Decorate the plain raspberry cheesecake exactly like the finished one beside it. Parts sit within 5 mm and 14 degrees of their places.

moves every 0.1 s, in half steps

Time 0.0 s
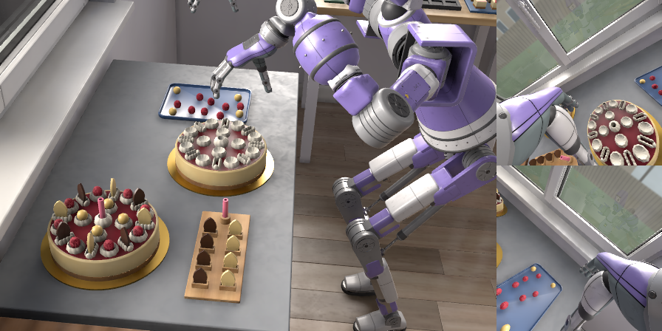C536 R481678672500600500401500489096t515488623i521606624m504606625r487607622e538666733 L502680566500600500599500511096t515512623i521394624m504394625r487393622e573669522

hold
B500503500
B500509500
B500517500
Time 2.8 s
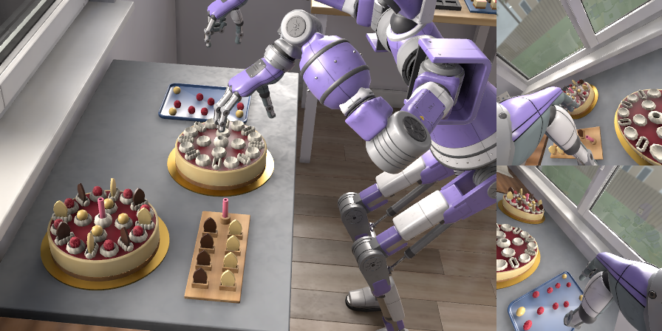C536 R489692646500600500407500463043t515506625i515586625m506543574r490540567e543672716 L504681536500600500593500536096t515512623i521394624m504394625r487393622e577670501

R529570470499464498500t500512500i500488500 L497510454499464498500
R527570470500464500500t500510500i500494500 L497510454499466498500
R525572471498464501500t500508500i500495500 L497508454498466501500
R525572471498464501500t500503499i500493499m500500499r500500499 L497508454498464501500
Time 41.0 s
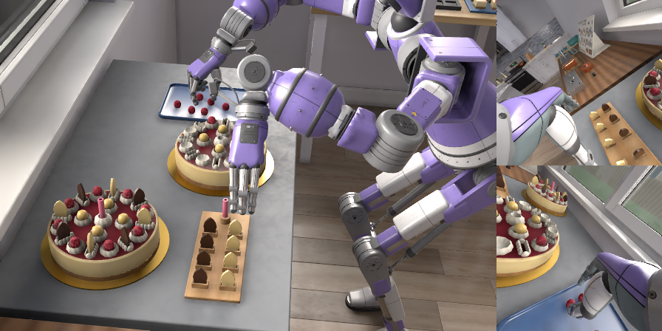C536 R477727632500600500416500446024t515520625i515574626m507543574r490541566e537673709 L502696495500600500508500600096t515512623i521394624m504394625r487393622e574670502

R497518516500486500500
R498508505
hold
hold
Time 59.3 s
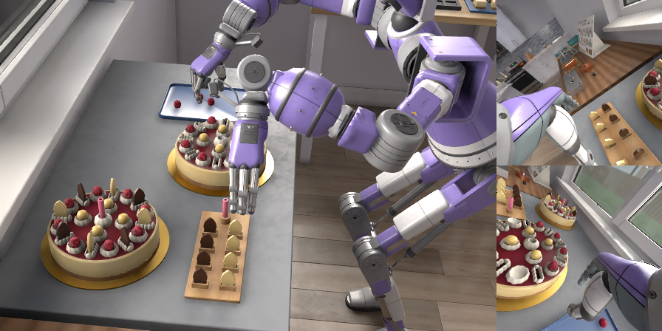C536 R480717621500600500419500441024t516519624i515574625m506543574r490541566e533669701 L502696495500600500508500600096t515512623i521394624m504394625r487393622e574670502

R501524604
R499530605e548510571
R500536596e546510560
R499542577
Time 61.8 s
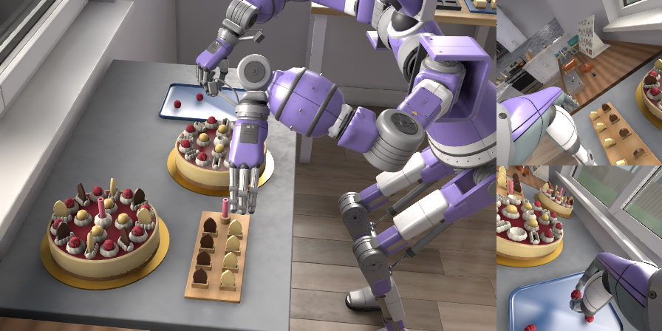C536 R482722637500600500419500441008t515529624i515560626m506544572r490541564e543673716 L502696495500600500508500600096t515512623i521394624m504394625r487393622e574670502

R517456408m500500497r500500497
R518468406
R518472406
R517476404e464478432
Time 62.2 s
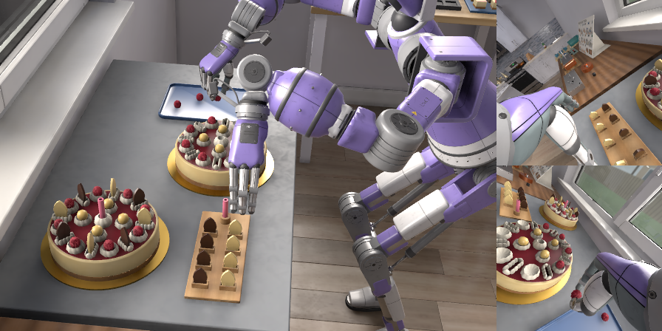C536 R486715616500600500419500441008t515529624i515560626m507544570r490541562e534670703 L502696495500600500508500600096t515512623i521394624m504394625r487393622e574670502

R517480404
R520484400
R519486403
R517488404
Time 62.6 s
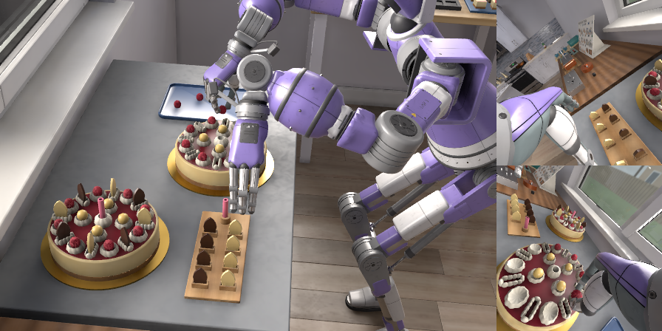C536 R490711594500600500419501441008t515529624i515560626m507544570r490541562e527666685 L502695495500600500508500600096t515512623i521394624m504394625r487393622e574671502

R517490404
R519494399
R518500401
R518504401
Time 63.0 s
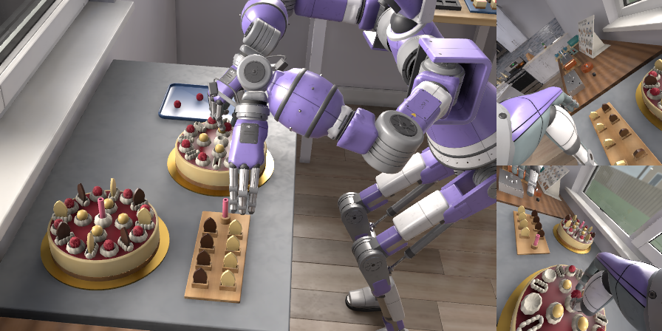C536 R494710572501600500419501441008t515529624i515560626m507544570r490541562e525665664 L502696495500600500508500600096t515512623i521394624m504394625r487393622e574671502

R518510406
R514518424
R511524444
R506518472
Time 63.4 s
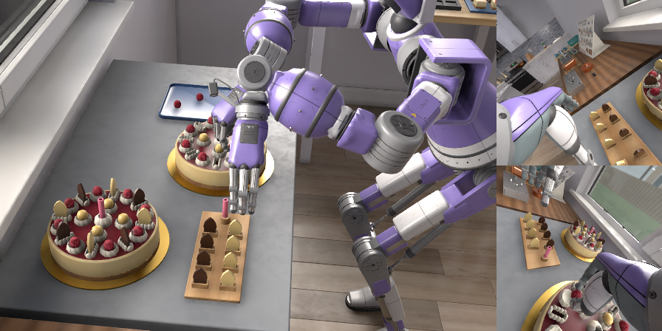C536 R497714557501600500420501441008t515529624i515560626m507544570r490541562e526666648 L502696495500600500508500600096t515512623i521394624m504394625r487393622e574671502

hold
hold
hold
hold
hold
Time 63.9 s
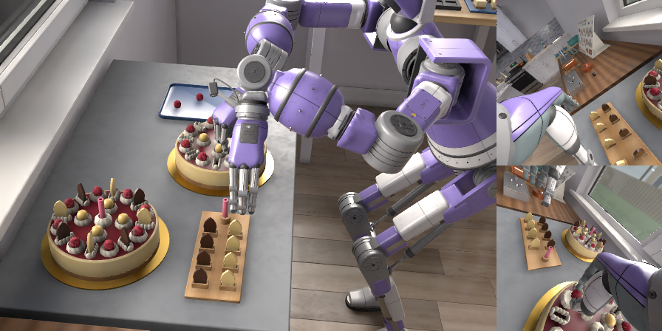C536 R497715557500600500419500441008t515529624i515560626m507544570r490541562e527667647 L502696495500600500508500600096t515512623i521394624m504394625r487393622e574671502

R499512496
R496524495
R498524494
R499516498
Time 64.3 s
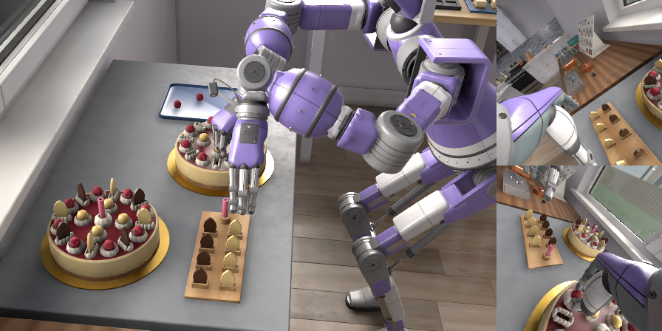C536 R497719556500600500419500441008t515529624i515560626m507544570r490541562e527669646 L502696495500600500508500600096t515512623i521394624m504394625r487393622e574671502

R500510500
hold
hold
hold
Rt500502500i500498500
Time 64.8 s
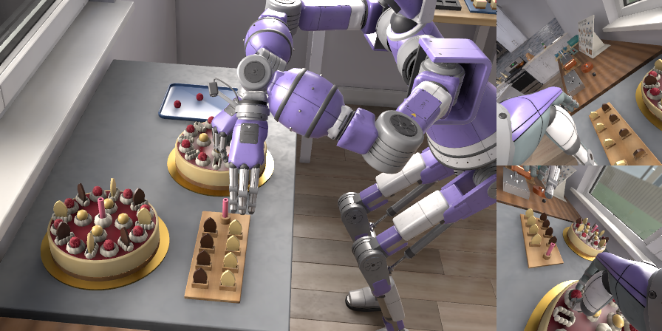C536 R497720556500600500419500441008t515529624i515560626m507544570r490541562e527670646 L502696495500600500508500600096t515512623i521394624m504394625r487393622e574671502

R500502500t499500500i500499500
Rt500499500i500501500
Rt500498500i500502500
Rt501498500i500503500
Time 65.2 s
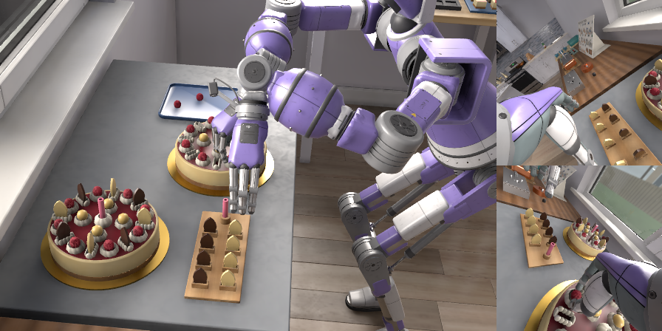C536 R497720556500600500419500441010t515527624i515562626m507544570r490541562e527670646 L502696495500600500508500600096t515512623i521394624m504394625r487393622e574671502

R499496503t500497500i499503500
R495478510t500492500i499510500m500500502r500500502
R490460523t500492500i500511500r500500503
R477464552500502500500t500496500i500508499m500500502r500500503
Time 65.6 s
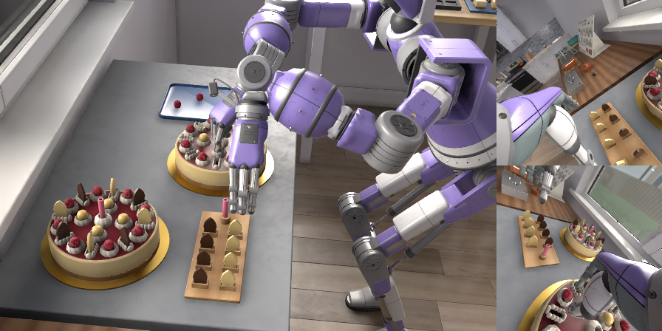C536 R495714560500600500419500441023t515520624i515572626m507544572r490541564e526667648 L502696495500600500508500600096t515512623i521394624m504394625r487393622e574671502

R463476578500504500500m500500502r500500502
R457488589500506500500
R456492594500506500500m500500502r500500501
R459498590500506500500
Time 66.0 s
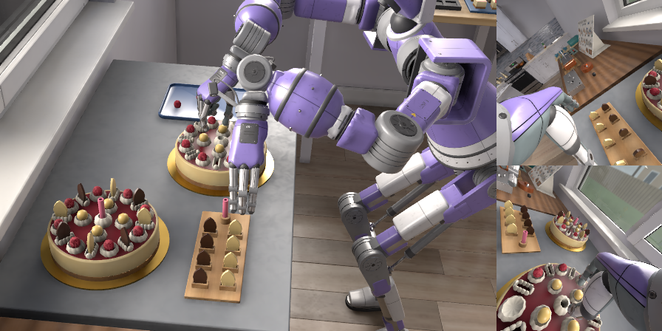C536 R486712579500600500417499444024t515520624i515574625m507543574r490541566e524666665 L502696495500600500508500600096t515512623i521394624m504394625r487393622e574671502

R456500594500506500500
R456504594502504499500
R457506595502504499500
R456508594499506498500
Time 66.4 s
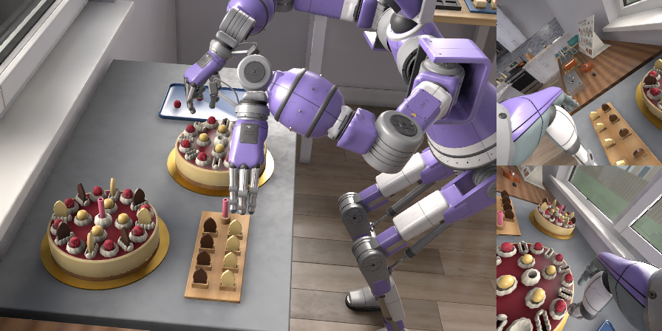C536 R476713600500600500415500448024t515520624i515574625m507543574r490541566e526667681 L502696495500600500508500600096t515512623i521394624m504394625r487393622e574671502

R456510594499506498500
R456514594500506500500
R458516591500506500500e517506551
R459522588
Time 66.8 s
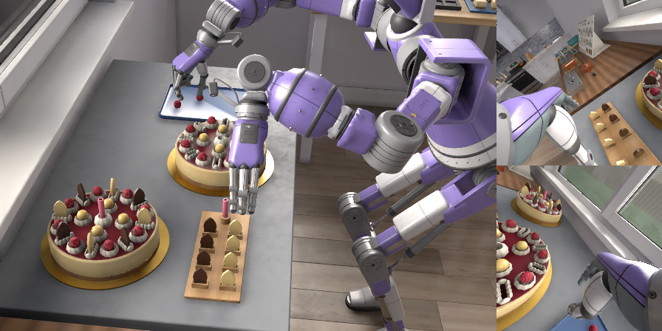C536 R467716620500600499413500451024t515520624i515574625m507543574r490541566e529670694 L502696495500600500508500600096t515512623i521394624m504394625r487393622e574671502

R458526591500504500500
R460534586500506500500
R463540578501506502500
R471550560503504501500
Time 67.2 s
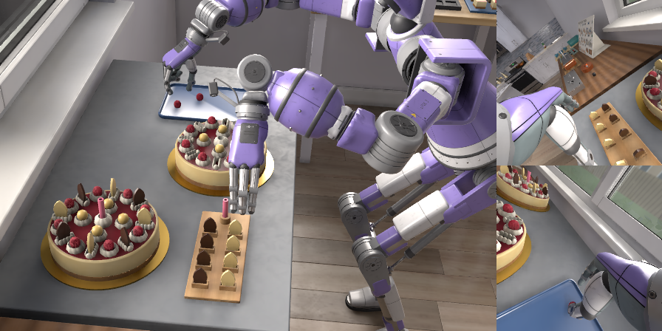C536 R458724639500600500411500454024t515520624i515574625m507543574r490541566e533674702 L502696495500600500508500600096t515512623i521394624m504394625r487393622e574671502

R484548536
R492530518500502500500
R498510505
hold
hold
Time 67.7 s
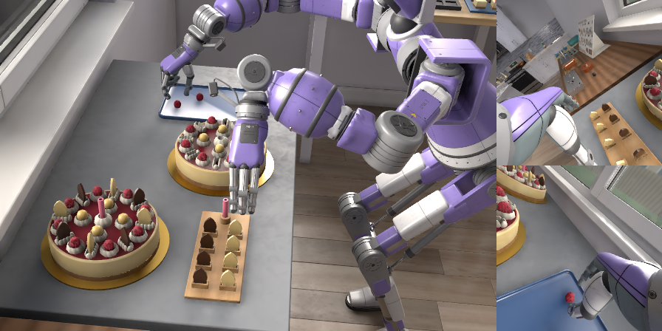C536 R457729642500600500411500455024t515520624i515574625m507543574r490541566e534677704 L502696495500600500508500600096t515512623i521394624m504394625r487393622e574671502

R501512497t500505500i500496500
R500524496
R501526497t500505500i500496500
R500522500t500504500i500496500
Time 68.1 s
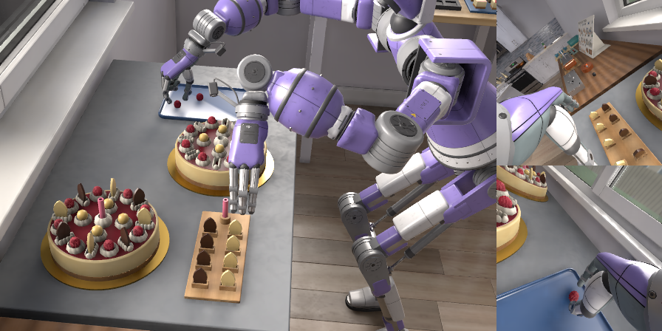C536 R457733642500600500411500455017t515525624i515570625m507543574r490541566e534679703 L502696495500600500508500600096t515512623i521394624m504394625r487393622e574671502

R500516500t500504500i500496500
R500508500t500504500i500496500
R500504500t500504500i500496500
Rt500504500i500496500
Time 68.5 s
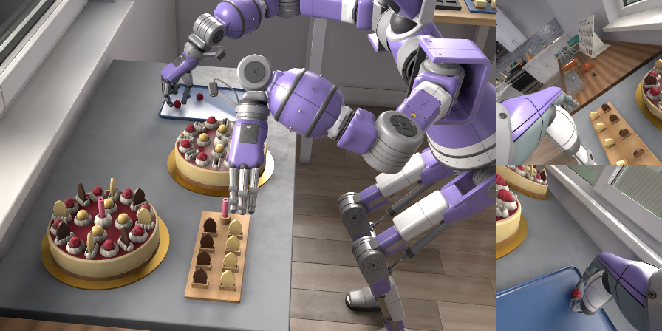C536 R457736642500600500411500455010t515529624i515566625m507543574r490541566e534680703 L502696495500600500508500600096t515512623i521394624m504394625r487393622e574671502

Rt500504500i500496500
R502496499t500502500i500498500
R503474497t500503499i500497499m500500499r500500499
R507450489m500500497r500500498
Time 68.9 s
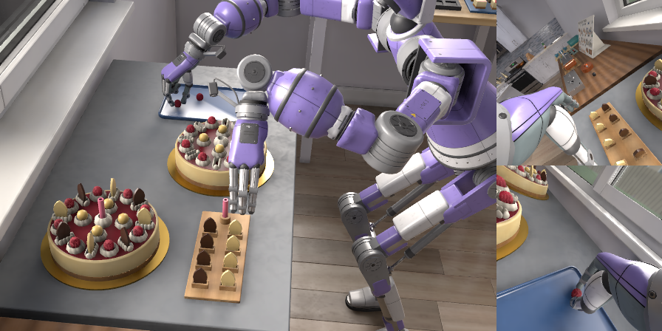C536 R457734641500600500411500455007t515531625i515564625m507544574r490541566e534679703 L502696495500600500508500600096t515512623i521394624m504394625r487393622e574671502

R520436469t500505499i501496499r500500497
R538436447m500500497r500500497e495462491
R548446435
R551458427i500496499m500500498
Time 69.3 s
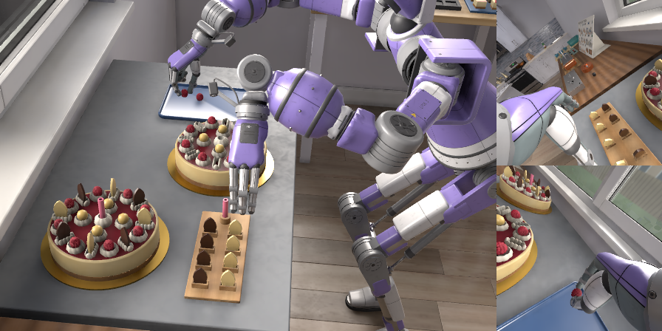C536 R465720631500600500410500455006t515532625i516563625m507544570r490541562e533672702 L502696495500600500508500600096t515512623i521394624m504394625r487393622e574671502

R554468424
R554472422
R557476419
R559480418
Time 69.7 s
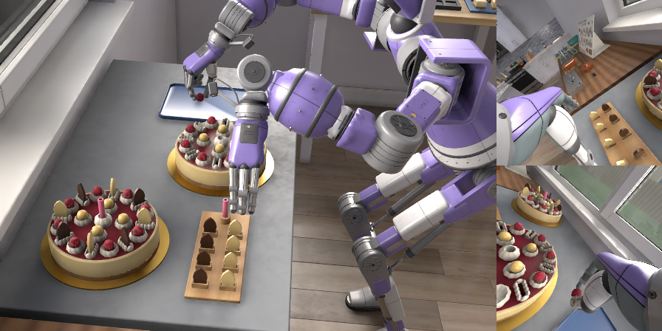C536 R477714614500600500410500456006t515532625i515563625m507544569r490541562e530668694 L502696495500600500508500600096t515512623i521394624m504394625r487393622e574671502

R559484418
R558488420
R558490420e487480443
R557490419 Le504496499
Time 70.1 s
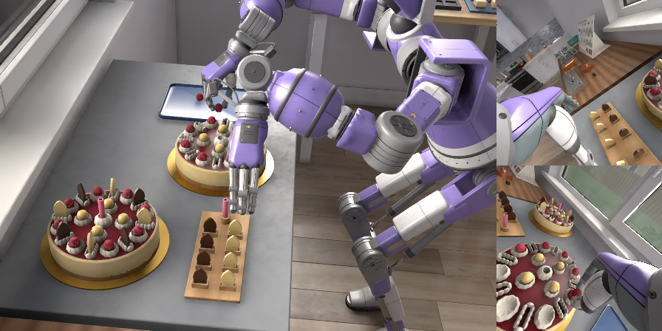C536 R490711596500600500410500456006t515532625i515563625m507544569r490541562e526665682 L502696495500600500508500600096t515512623i521394624m504394625r487393622e574671502

R559494418
R559496418
R558508420
R556510421
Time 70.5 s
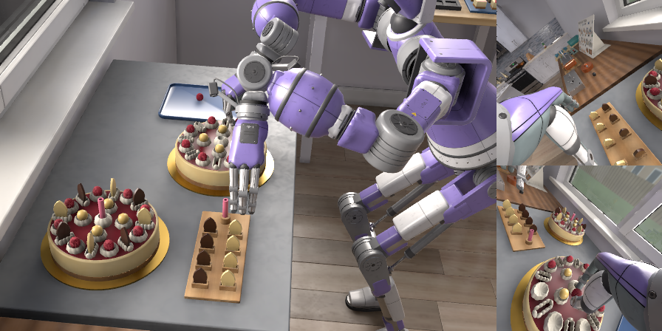C536 R503711578500600500410500455006t515532625i515563625m507544569r490541562e525662665 L502696495500600500508500600096t515512623i521394624m504394625r487393622e574670502

R544518436
R532524456
R517518478
R504506494
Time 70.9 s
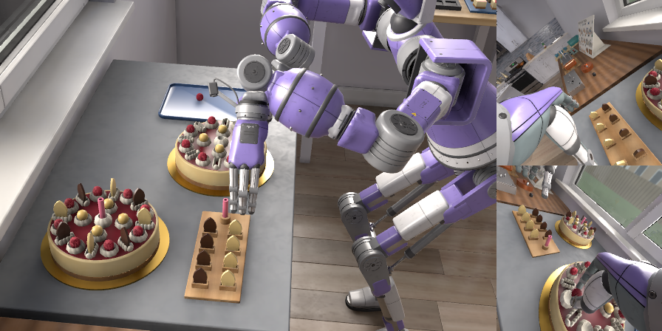C536 R510715568500600500410500455006t515532625i515563625m507544569r490541562e525663655 L502696495500600500508500600096t515512623i521394624m504394625r487393622e574670502

hold
hold
R501512497
R501522497
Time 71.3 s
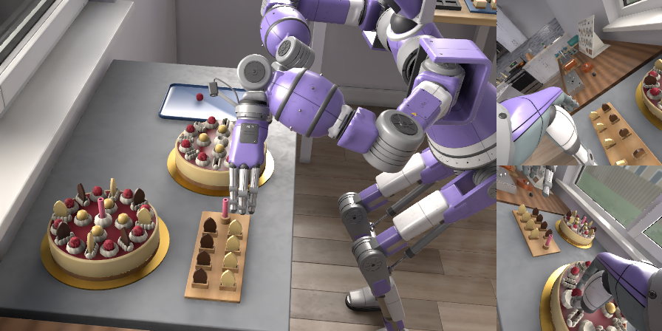C536 R510716567500600500410500455006t515532625i515563625m507544569r490541562e525664655 L502696495500600500508500600096t515512623i521394624m504394625r487393622e574670502

R501522497
R499518498
R500512500
hold
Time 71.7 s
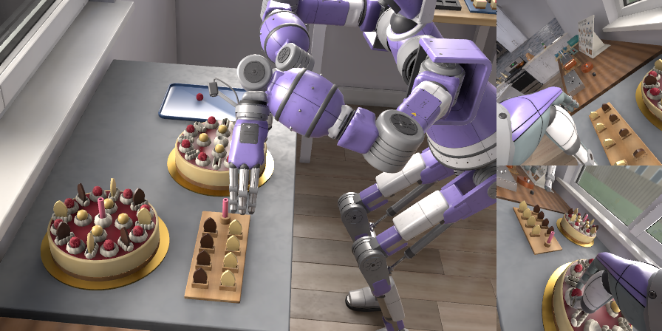C536 R510720567500600500411500455006t515532625i515563625m507544569r490541562e525666654 L502696495500600500508500600096t515512623i521394624m504394625r487393622e574670502

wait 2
Rt500502500i500498500
R500502500t499500500i500499500
Rt500499500i500501500
Rt500498500i500502500
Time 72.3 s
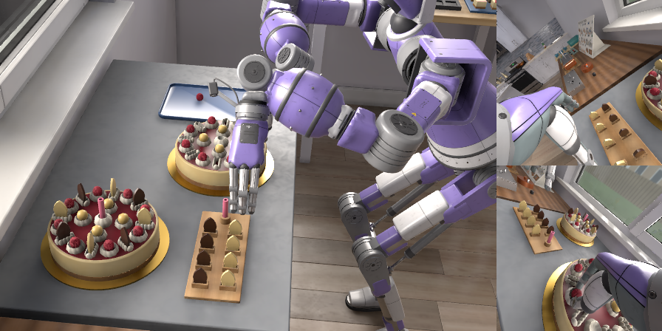C536 R510720567500600500411500455008t515531625i515564625m507544569r490541562e525666654 L502696495500600500508500600096t515512623i521394624m504394625r487393622e574670502

Rt500498500i500503500
R501496502t500497500i500503500
R497478510500498500500t500491500i500508500m500500502r500500502
R497460525500496500500t501491500r500500503
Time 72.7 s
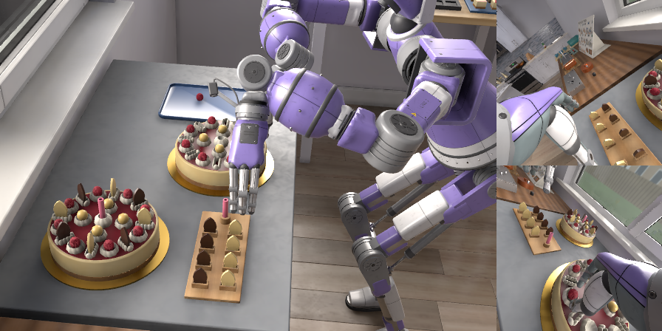C536 R510717569500600500411500455017t515525625i515570626m507544570r490540563e525665655 L502696495500600500508500600096t515512623i521394624m504394625r487393622e574670502

R494468558500492500500t500493500m500499503
R489484590500488500500m499500503r500500502
R486498604500486500500i500501500
R488506605500486500500
